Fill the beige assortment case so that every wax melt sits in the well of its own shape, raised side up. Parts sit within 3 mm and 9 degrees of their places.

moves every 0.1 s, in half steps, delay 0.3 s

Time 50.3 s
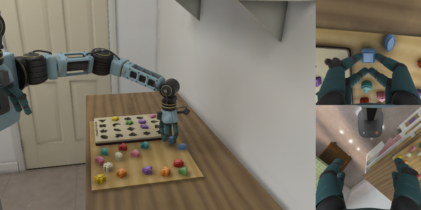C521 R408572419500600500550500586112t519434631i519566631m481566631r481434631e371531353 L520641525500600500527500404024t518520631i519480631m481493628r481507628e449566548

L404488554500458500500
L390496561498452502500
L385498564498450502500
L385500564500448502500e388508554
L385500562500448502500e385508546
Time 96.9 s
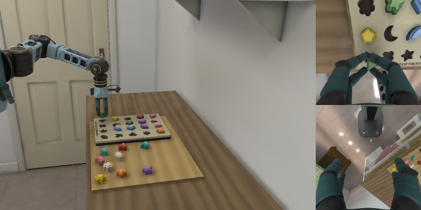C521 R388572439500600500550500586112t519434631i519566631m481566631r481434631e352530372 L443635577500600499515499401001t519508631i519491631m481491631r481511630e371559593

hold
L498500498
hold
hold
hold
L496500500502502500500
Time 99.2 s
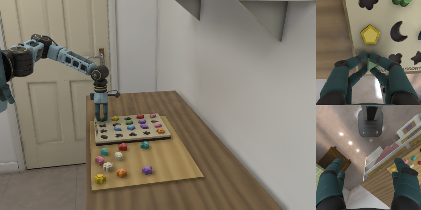C521 R388572439500600500550500586112t519434631i519566631m481566631r481434631e352530372 L442641578500600500512500401006t519512631i519489630m481489631r481513631e372559593

L498480498
L497472488500502500500t500498500
L499472474500508500500e498502500
L501480443500518500500e514506500
L506488415500526500500e529504503
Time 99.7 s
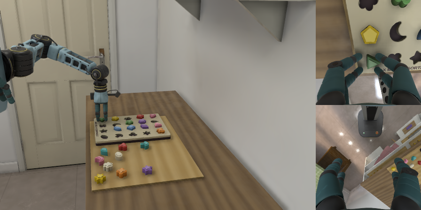C521 R388572439500600500550500586112t519434631i519566631m481566631r481434631e352530372 L442640578500600500512500401028t519522631i519479631m481479631r481522631e372559593

L509496386500534500500t500497499i500505499m500505499r500495499e551506502
L509498370500540500500t500498500i500502500m500502500r500498500e566508500
L510500362500542500500i500504499m500504499r500496499
L509498360500544500500t500502501i500499501m500499501r500501501
L511498360498544500500t500498499i500504499m500504499r500496499
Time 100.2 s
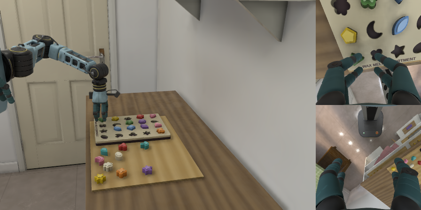C521 R388572439500600500550500586112t519434631i519566631m481566631r481434631e352530372 L444637565500600500498500400026t519520631i519479631m481480631r481521631e376559593

L511498358498544500500t500501500i500498501m500498501r500502501
L511498358498542498500t500499500i500500501r500501500
L511498358498542498500t500501501m500498501r500502501
L511502358498544498500
L513504359498544500500
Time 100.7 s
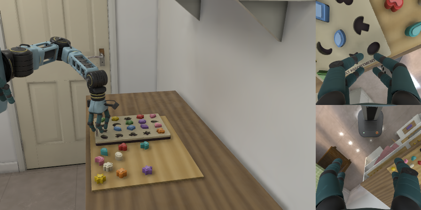C521 R388572439500600500550500586112t519434631i519566631m481566631r481434631e352530372 L446637535499600501467501406020t519519630i519482630m481483630r481518630e398561590

L511508370498540500500
L511510388498534500500e585510419
L506510419498524498500
L504508451498514498500
L499506478
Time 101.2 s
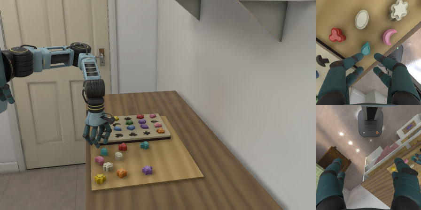C521 R388572439500600500550500586112t519434631i519566631m481566631r481434631e352530373 L450638506499600501439500421023t519520631i519481631m481481631r481520631e423565575

hold
L498500498
hold
hold
hold
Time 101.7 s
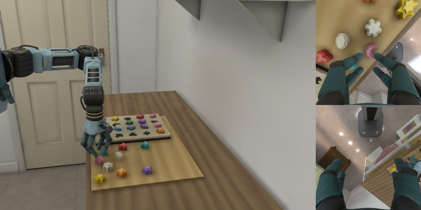C521 R388572439500600500550500586112t519434631i519566631m481566631r481434631e352530373 L451639494500600500430500428023t519520631i519481631m481481631r481520631e431566566

L498510500500504500500
L498522500500506500500
L498530500500506500500
L498528500t500495500i500506500m500505500r500495500
hold
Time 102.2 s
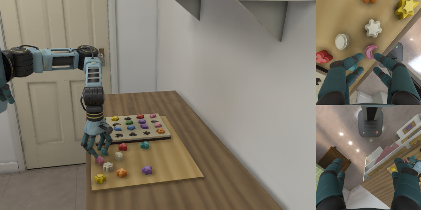C521 R388572439500600500550500586112t519434631i519566631m481566631r481434631e352530373 L451640494500600500429500429023t519520631i519481631m481481631r481520631e431566566

Lt500495500i500506500m500505500r500495500
L498498498t500495500i500506500m500505500r500495500
Lt500499500i500501499m500505500r500495500
Lm500505500r500495500
Lt500500499m500505500r500495500
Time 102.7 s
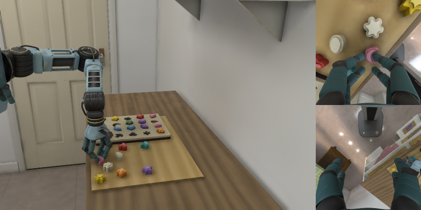C521 R388572439500600500550500586112t519434631i519566631m481566631r481434631e352530373 L451645494500600500428500431015t519516631i519485632m481485631r481515631e432568565

Lm500505500r500495500
Lm500505500r500495500
Lm500501499r500499499
Lt500495499i500507498m500505498r500495498
L496492500t500492497i500511496m500509495r500491495
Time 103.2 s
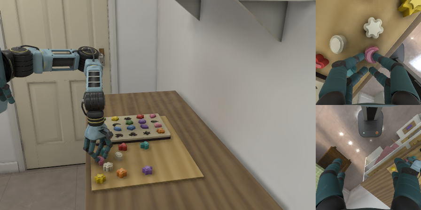C521 R388572439500600500550500586112t519434631i519566631m481566631r481434631e352530373 L451645494500600500428500431015t519516631i519485631m481492631r481508631e432568565

L496478500t500491496i500514494m500512494r500488494
L496460502500498500500
L497446508502494500500t500492497i500514494
L499448528502482500500
L498462553500464500500
L500478581500446500500
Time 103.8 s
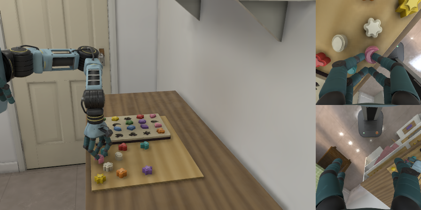C521 R388572439500600500550500586112t519434631i519566631m481566631r481434631e352530373 L451642494500600500428499430012t519514630i519486631m481495630r481506630e431567566

L498490601500432500500
L500496615502422500500
L500498619502418500500
L502498621502416500500
L504498620502418500500
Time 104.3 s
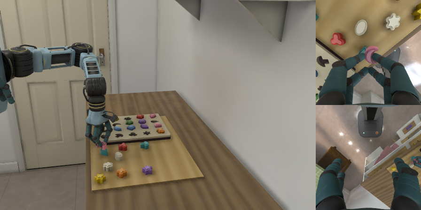C521 R388572439500600500550500586112t519434631i519566631m481566631r481434631e352530372 L451634507500600499451500413012t519514630i519486631m481495630r481506630e422564576

Re500500500 L506498620502418500500e416496538
L508498620502418500500e421498530
L508500620500418500500e428500523
L510500620500418500500e438498517
L509504610502424500500e451498512
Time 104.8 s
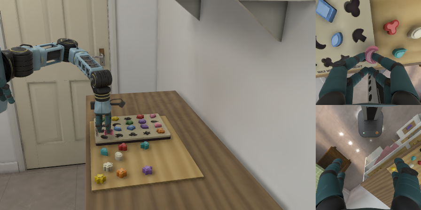C521 R388572439500600500550500586112t519434631i519566631m481566631r481434631e352530372 L453634533500600500510500400012t519514630i519486631m481495630r481506630e402562588

L509506594502436500500e467500508
L506510568502452500500
L503512542502472500500
L500512520502486500500
L499510506
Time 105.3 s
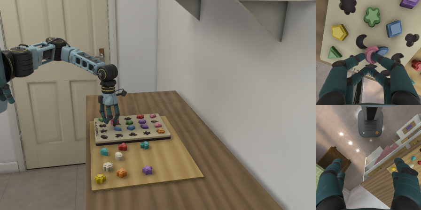C521 R388572439500600500550500586112t519434631i519566631m481566631r481434631e352530372 L455635557500600500563500422012t519514630i519486631m481495630r481506630e389562592

L498506500
hold
hold
hold
hold
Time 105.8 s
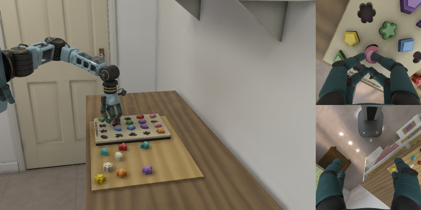C521 R388572439500600500550500586112t519434631i519566631m481566631r481434631e352530372 L456638563500600500573500431012t519514630i519486631m481495630r481506630e388562592

L498500500
L498504500
L498508500
L498510500
L496512500
L496512500
L496510498
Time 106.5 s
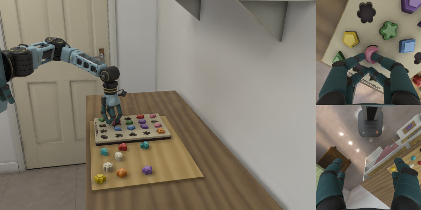C521 R388572439500600500550500586112t519434631i519566631m481566631r481434631e352530372 L456639563500600500572500431012t519514630i519486631m481495630r481506630e389562592

hold
L498504500
L498496500
hold
hold
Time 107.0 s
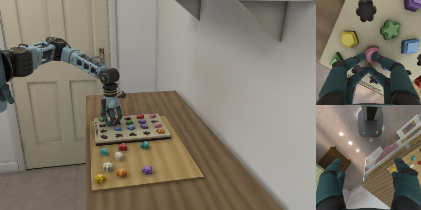C521 R388572438500600500550500586112t519434631i519566631m481566631r481434631e352530372 L456641563500600500572500431012t519515630i519487630m481495630r481506630e389561592

hold
hold
L498498500
hold
L500494500
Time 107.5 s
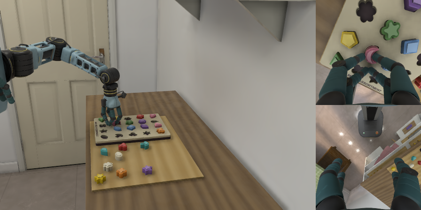C521 R388572439500600500550500586112t519434631i519566631m481566631r481434631e352530372 L456641563500600500572500431012t519514630i519487630m481495630r481506630e389561592

L500496500
L500500498
L498506498
hold
hold
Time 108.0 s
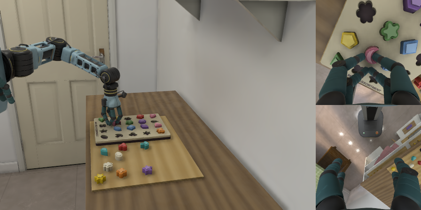C521 R388572439500600500550500586112t519434631i519566631m481566631r481434631e352530372 L456640563500600500572500431012t519514630i519487630m481495630r481506630e389561592

L498500500500500498500
hold
hold
Lt500492498i500512496r500490496
L498500498t500497499i500505498m500505498r500496498
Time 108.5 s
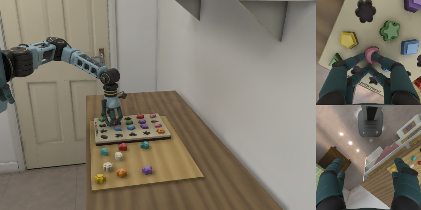C521 R388572439500600500550500586112t519434631i519566631m481566631r481434631e352530372 L456641563500600500572500431012t519514630i519487630m481495630r481506630e390561592

Lt500501500i500499500m500499500r500501500
Lt500503500i500498500m500497500r500503500
L498490500t500505500i500496500m500495500r500504500
L498480498
L497472488t500502500i500498500m500493500r500506500
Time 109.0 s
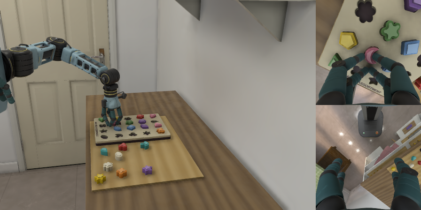C521 R388572439500600500550500586112t519434631i519566631m481566631r481434631e352530372 L456641563500600500572500431014t519516631i519485631m481494630r481507630e390561592

L497472474500498500500t500499500m500492500r500507500
L498480446500496500500r500507500
L498490416500492500500t500504500i500495500m500490500r500510500
L497496388500490500500
L497498371498488500500
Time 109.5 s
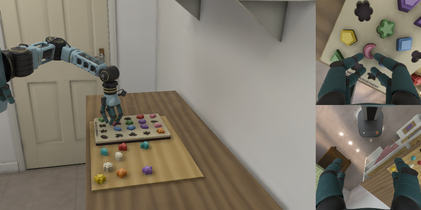C521 R388572439500600500550500586112t519434631i519566631m481566631r481434631e352530372 L456637560501600500573500431021t519519631i519482631m481486630r481514630e389561592

L496498364498488500500
L496500362498488500500
L496498362500488500500
L498498361500488500500
L498498361498488500500
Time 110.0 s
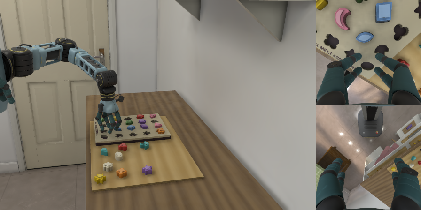C521 R388572439500600500550500586112t519434631i519566631m481566631r481434631e352530372 L456637535500600500578500437030t519523631i519477631m481477630r481523630e402562588

L496498362498486500500e595510422
L496498362498486500500e592506409
L498498361498488498500e587502399
L498498361498488498500e578504392
L498498361498488498500
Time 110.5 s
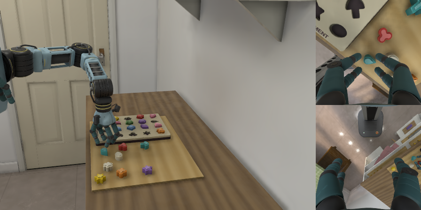C521 R388572439500600500550500586112t519434631i519566631m481566631r481434631e352530373 L456637506500600500583500445030t519523631i519477631m481477630r481523630e423565575

L496500364500488500500
L496504366500488500500
L497508375498488498500
L497510392498490498500
L497510422498492498500
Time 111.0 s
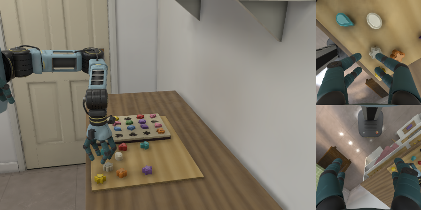C521 R388572439500600500550500586112t519434631i519566631m481566631r481434631e352530373 L457637476500600501588501453030t519523631i519477631m481477630r481523630e440566552

L498510452
hold
L499502494
hold
hold
